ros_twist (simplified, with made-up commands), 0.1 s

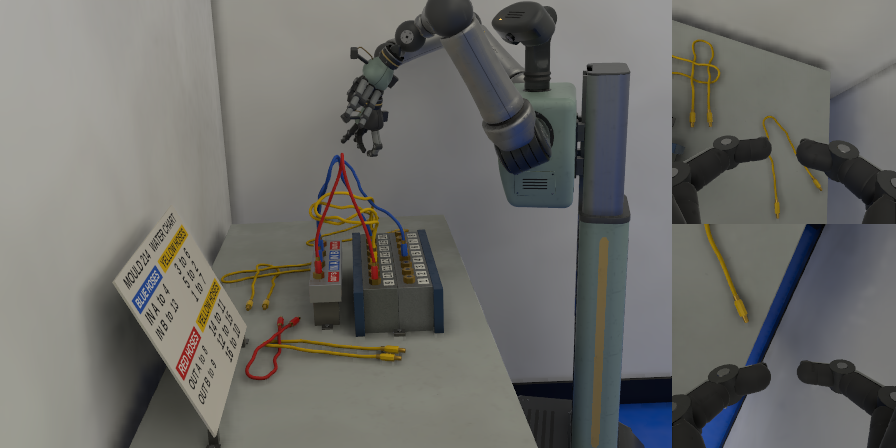R 559 -252 202, 17 -6 -98, 69 -70 17, 18, tips 0 -19 129, 23 103 129, 0 17 131, -23 103 129. L 519 61 403, 71 0 -71, 30 -91 30, 17, tips 0 18 129, 23 -102 129, 0 -16 131, -23 -101 131. Base. Camera -30 2055 726, 28 -91 -30, -96 -27 -5

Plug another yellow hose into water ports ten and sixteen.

right_twist: {linear: {x: -0.003, y: 0.110, z: -0.081}, angular: {x: -0.06, y: 0.30, z: 0.00}}
right_gripper: {position: 0.018}
right_thumb: {thumb_x: 0.000, thumb_y: 0.000, thumb_z: 0.000}
right_index: {index_x: 0.000, index_y: 0.000, index_z: 0.000}
right_middle: {middle_x: 0.000, middle_y: 0.000, middle_z: 0.000}
right_ring: {ring_x: 0.000, ring_y: 0.000, ring_z: 0.000}
left_twist: {linear: {x: -0.002, y: -0.005, z: 0.001}, angular: {x: 0.00, y: 0.00, z: 0.00}}
left_gripper: {position: 0.017}
left_thumb: {thumb_x: 0.000, thumb_y: 0.000, thumb_z: 0.000}
left_index: {index_x: 0.000, index_y: 0.000, index_z: 0.000}
left_middle: {middle_x: 0.000, middle_y: 0.000, middle_z: 0.000}
left_ring: {ring_x: 0.000, ring_y: 0.000, ring_z: 0.000}
cmd_vel: {linear: {x: 0.000, y: 0.000}, angular: {z: 0.00}}
